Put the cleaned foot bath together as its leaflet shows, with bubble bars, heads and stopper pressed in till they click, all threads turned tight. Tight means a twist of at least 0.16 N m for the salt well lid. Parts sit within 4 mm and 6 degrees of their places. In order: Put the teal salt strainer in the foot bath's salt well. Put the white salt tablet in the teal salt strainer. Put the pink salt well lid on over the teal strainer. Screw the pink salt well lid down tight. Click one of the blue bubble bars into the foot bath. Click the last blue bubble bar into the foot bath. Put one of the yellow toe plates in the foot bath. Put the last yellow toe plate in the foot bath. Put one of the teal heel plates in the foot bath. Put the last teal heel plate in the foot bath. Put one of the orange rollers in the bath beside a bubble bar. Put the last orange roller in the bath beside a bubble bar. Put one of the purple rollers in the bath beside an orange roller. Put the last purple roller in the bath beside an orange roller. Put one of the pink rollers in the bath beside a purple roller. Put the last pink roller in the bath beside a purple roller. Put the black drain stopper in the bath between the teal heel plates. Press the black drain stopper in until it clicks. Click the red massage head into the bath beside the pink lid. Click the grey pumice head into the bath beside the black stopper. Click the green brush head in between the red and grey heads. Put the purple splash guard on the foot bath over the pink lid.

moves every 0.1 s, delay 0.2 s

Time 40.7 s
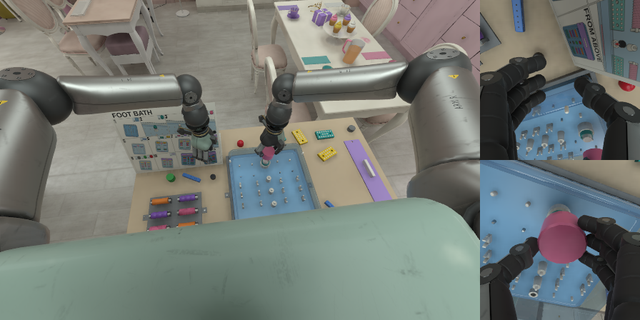C562 R531661346500600501587500550050t500468645i523528646m500536647r477528646e593557326 L467657344500600500535500594032t500526645i523476647m500476646r477476647e407556312

hold
R500499499
R500499499
R500501499
R498508500500500499500
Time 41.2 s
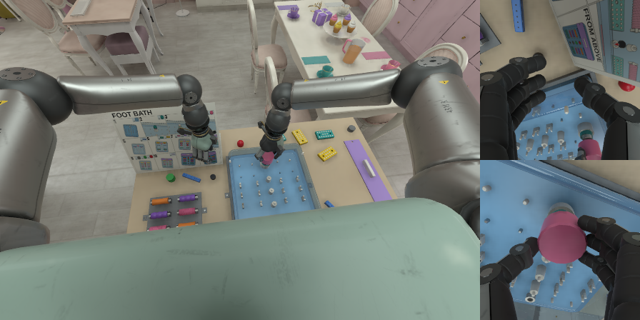C562 R531665345500600500586500551050t500468645i523528646m500536647r477528646e593560325 L467657344500600500535500594032t500526645i523476647m500476646r477476647e408556312

R498514500
R499513499
R499511499
R499507499
R500505498
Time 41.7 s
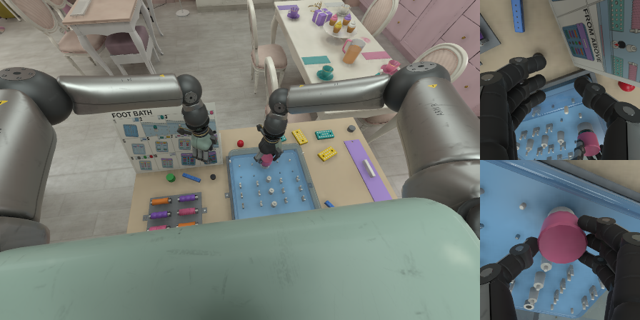C562 R531671345501600500586499551050t500468645i523528646m500536647r477528646e591563326 L467657344500600500535500594032t500526645i523476647m500476646r477476647e408556312

R501504499
R500503499
hold
hold
R499500500500524500500
R499500501499548500500
